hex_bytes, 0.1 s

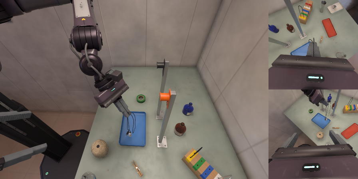R -283 288 136, 48 67 57, 68 12 -72, 110. L -49 385 241, 48 79 -39, -64 0 -77, 1. Camera 1455, -4 73 68, 100 5 0

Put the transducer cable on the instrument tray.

8008008008008008000007867FD897800800800FF3
